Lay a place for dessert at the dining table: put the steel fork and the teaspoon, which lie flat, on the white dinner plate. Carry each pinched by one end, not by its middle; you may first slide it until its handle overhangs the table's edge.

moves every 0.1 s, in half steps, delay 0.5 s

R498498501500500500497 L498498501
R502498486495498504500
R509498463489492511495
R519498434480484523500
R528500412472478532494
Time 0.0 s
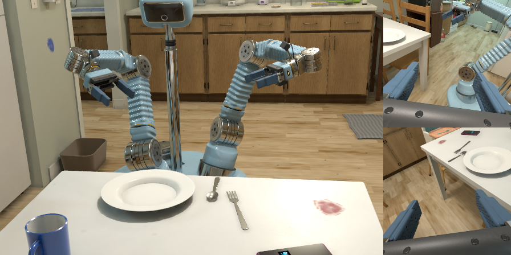C519 R440601618569544442435500424094e440598716 L547600653407524472473504596094e559590737

R536504400462472540500
R543506396456468544495
R548506396454464549500
R550508402453462550495
R553510408453460550500
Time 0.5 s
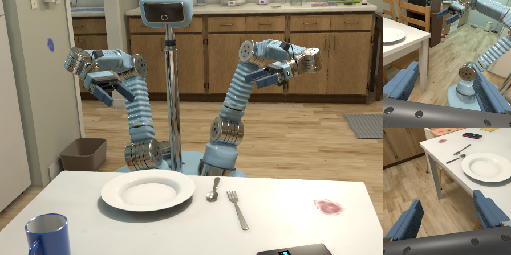C519 R443601609568546443442486420080e437596713 L546600654407523472473504596094e559590738

R555510411451460551494
R556512413452464553500
R559514413452468555495
R561516412454472559500
R563518412456472560494
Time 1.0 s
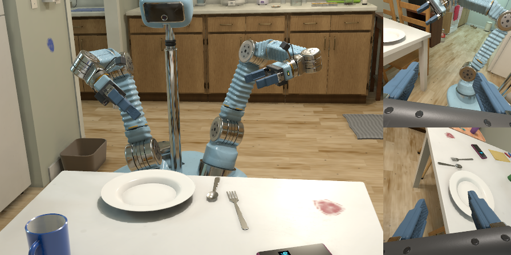C519 R454604583566552445483440422070e427591694 L546600653407523472472504596094e559590738

R567520414458474563500
R572522416459474565494
R576526418465476566500
R577530420471476566500
R579530423476478564500
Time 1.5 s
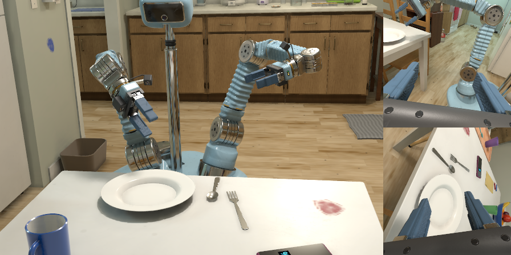C519 R469608560555560442538420454053e425588674 L546600653407523472472504596094e559590738

R583532428480478562500
R585536436486480557500
R587542442489482554500
R584546452493484546500
R578546464495486539500
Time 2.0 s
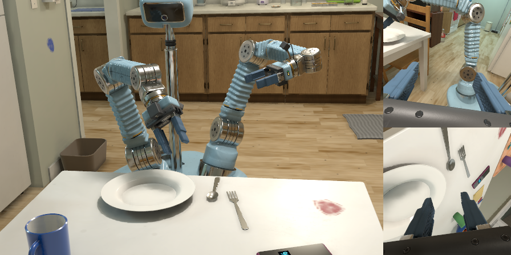C519 R490617538531568434587452491047e429592643 L546600653407523472472504596094e559590738

R566542477497490528500
R556538487498496517500
R541530494
R530520499
R517512502
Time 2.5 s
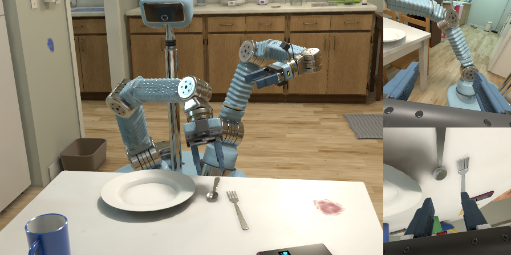C519 R511628524512572432599492509047e447604617 L546600653407523472472504596094e559590738

R506504501
R500498500500500500500
hold
hold
hold
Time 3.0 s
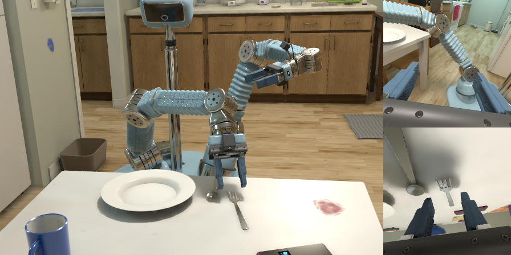C519 R521636522508572432599500511047e456608613 L546600653407523472473504596094e559590738

hold
R500494503
R497492502
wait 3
R500498503500500500492
R498502501
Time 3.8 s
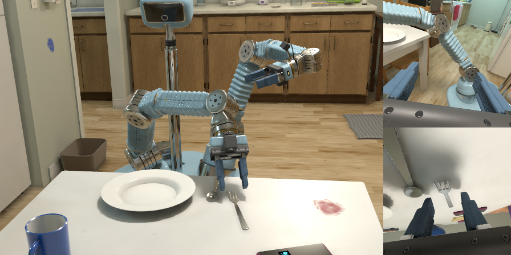C519 R521635522508573432599500511047e456608613 L546600653407523472473504596094e559590738

R497506502
R496508501
R494510502
R496510501500500500491
R497510502
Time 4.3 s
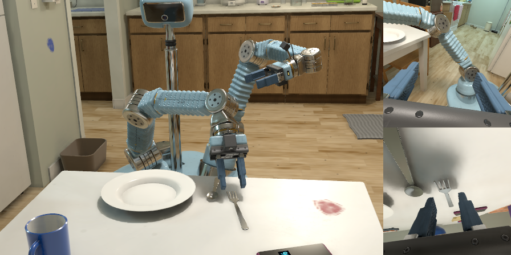C519 R521635522508573432599500511039e456608613 L546600653407523472473504596094e559590738

R500508503
R498508501
R500508500e497508492
R500510500
R500510503
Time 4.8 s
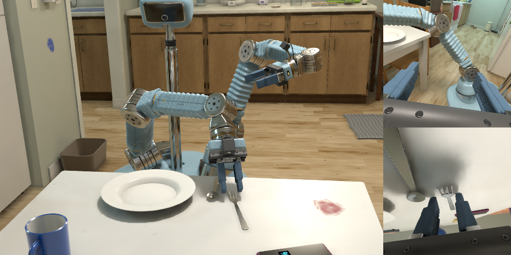C519 R520639522507573432599500511030e454608613 L546600653407523472473504596094e559590738

R498496501
hold
hold
hold
hold
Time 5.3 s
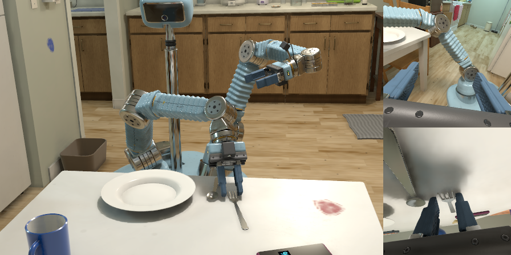C519 R520640522507572431599500511030e453608612 L546600654407523472473504596094e559590738

hold
R501498502500500500470
hold
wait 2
R498498501
hold
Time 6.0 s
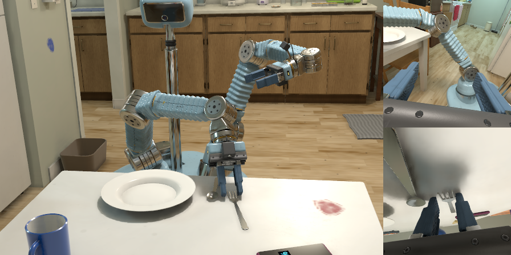C519 R520640522507573432599500511028e454608612 L546600653407523472473504596094e559591738

hold
R489478506
R479458512500502500500
R456436522500506500500
R438432531500510500500
R415440541500514500500
R403456548500518500500
R395476551500518500500
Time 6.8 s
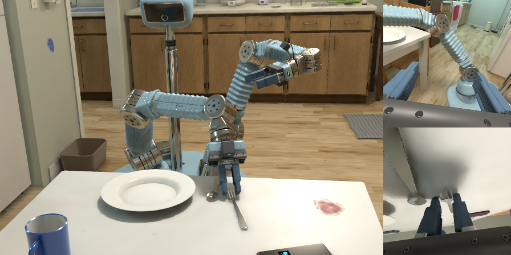C519 R518637523507573432599500510023e453607613 L546600653407523473473504596094e559591738

R397492550500518500500
R403510545501516502500
R420522540503512500500
R438532531503510500500
R456534522
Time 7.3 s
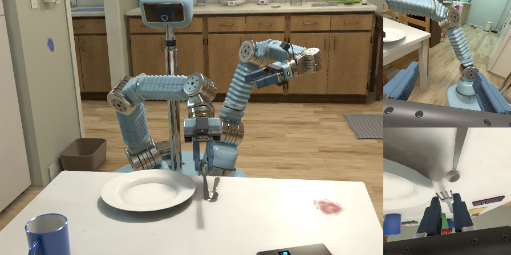C519 R498625533499572431600500498023e440598627 L546600653407523473473504596094e559591738

R475532514500504500500
R486524508
R494510505
R497502502
hold
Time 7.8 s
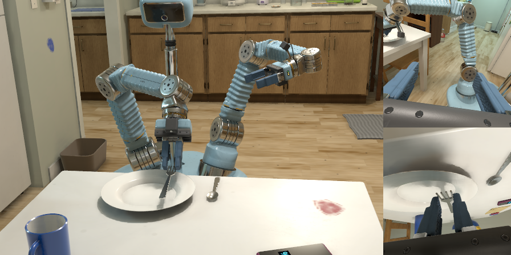C519 R479631542492573432599500489023e431592642 L546600653407523473473504596094e559591738

hold
R498498501500500500513
hold
hold
hold
R506486501
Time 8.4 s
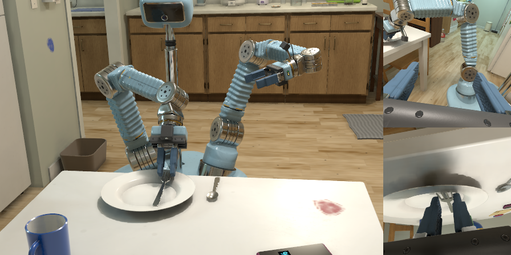C519 R478635543492573432599500488023e430591644 L546600653407523472473504596094e559591738

R514466502
R535454506503500500500
R563452506504502499500
R586468509506502501503
R601488510507504499500
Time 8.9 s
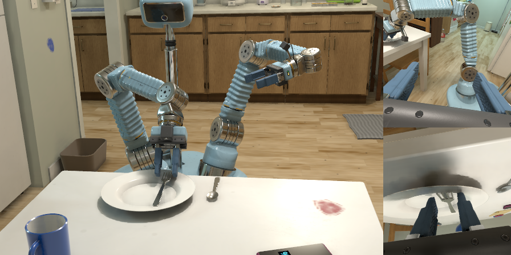C519 R477635542492573432599500488036e430591643 L546600653407523472473504596094e559591738

R597508510507504499500
R589522509506504498500
R569532510e542522460
R552536508502502499500
R534534504503500500500
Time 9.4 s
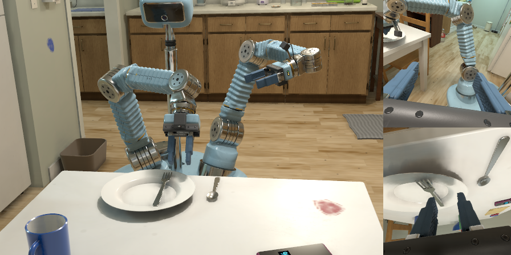C519 R489626543491575434599500487039e435594636 L546600653407523472472504596094e559591738

R520526502
R510518503
hold
hold
hold
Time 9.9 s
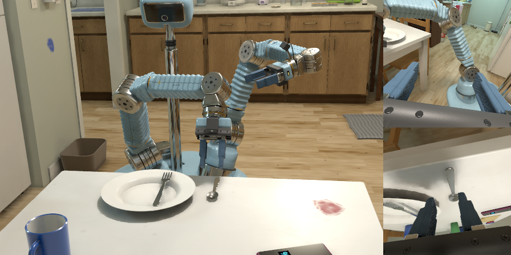C519 R509632546490578438599500484039e447599624 L546600653407523472473504596094e559591738

R494506502499500498495
R492516503499502498489
R494516502
R497510502
R498504501
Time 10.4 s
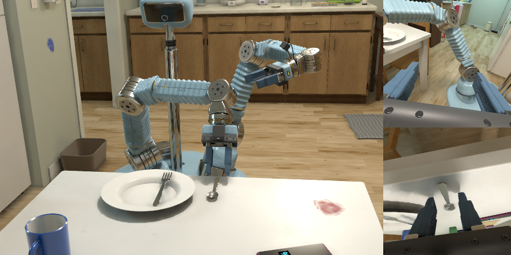C519 R512637546490578439599500484039e449600622 L546600653407523472473504596094e559591738

hold
hold
R500498503500500500496
hold
hold
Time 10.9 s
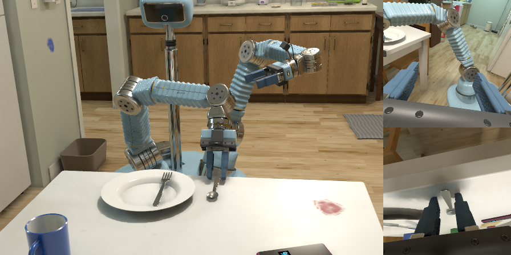C519 R511640546490578438599500483028e448600623 L546600653407523472473504596094e559591738

hold
R498498501500500500476
hold
R500498500
hold
hold
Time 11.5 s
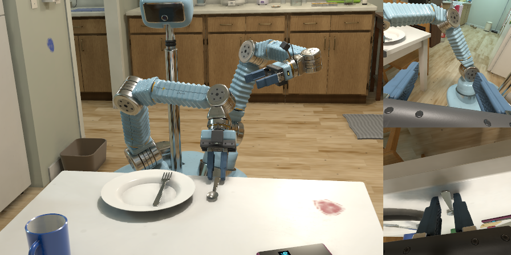C519 R511640546490578438599500483024e448600623 L546600653407523472473504596094e559591738

hold
R489480499
R478458497500498500500
R454438493
R435432488500498500500
R412436482
R400450482500498500500
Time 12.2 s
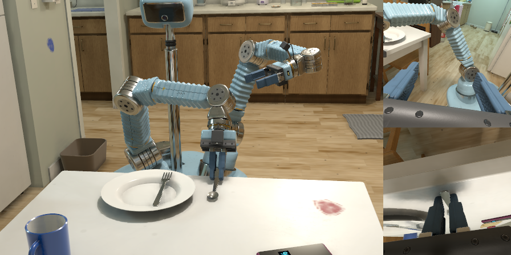C519 R511640546490578438599500483013e448600623 L546600653407523472473504596094e559591738

R390468479500498500500
R389484478500498500500
R398502480500498500500
R411516483
R429528487500498500500
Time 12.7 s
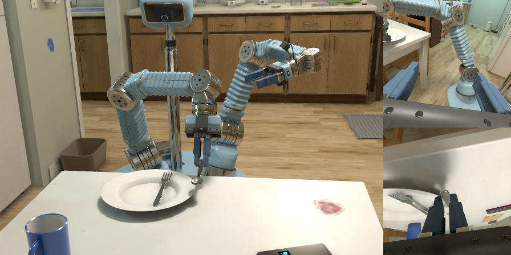C519 R496627543491578438599500485013e439596630 L546600653407523472473504596094e559591738

R448532492
R468530497
R482524499
R493514501
hold
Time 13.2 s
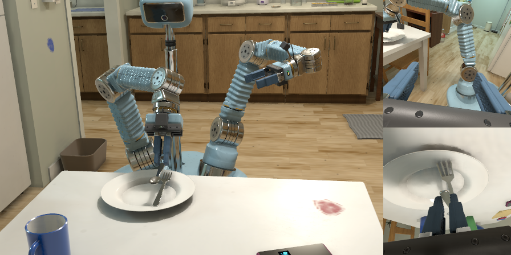C519 R471626538492578438599500487013e430593640 L546600653407523473473504596094e559591738

hold
hold
hold
hold
hold
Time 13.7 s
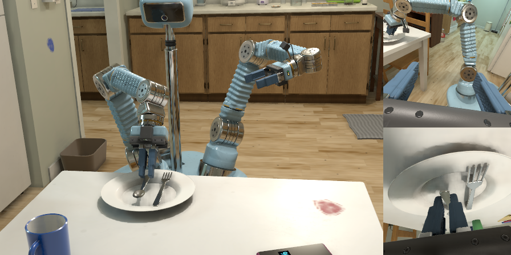C519 R465633537493578438599500488013e429592642 L546600653407523473473504596094e559591738

R501496502
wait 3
R498510501
R498524501
R498528501
R498518501
R498510501
R498502501500500500513
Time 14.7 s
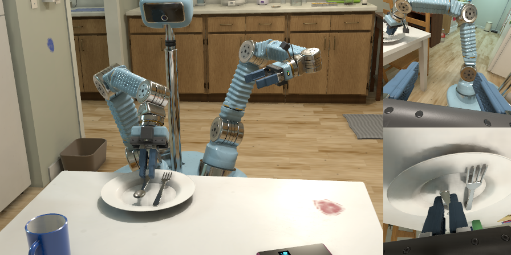C519 R465633537493578438599500488013e429592642 L546600653407523472473504596094e559591738

hold
hold
hold
hold
hold
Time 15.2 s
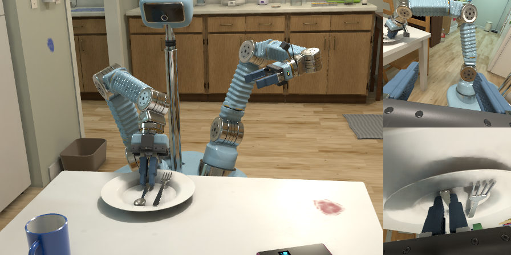C519 R465639536493578438599500488013e429592642 L546600653407524472473504596094e559591738

R500476503
R499452506500500500521
R498428517
R497418528498500501538
R494418541
R494426551500500500532
R492440555
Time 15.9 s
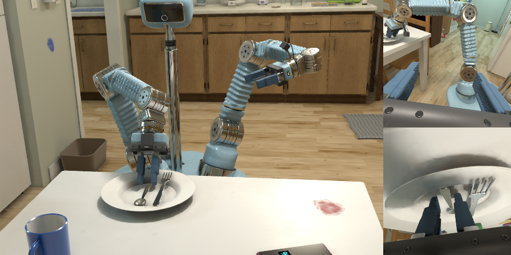C519 R465635537493579439599500488036e429592642 L546600653407523472473504596094e559591738

R492456552
R492470545
R494478535
R496488521
hold
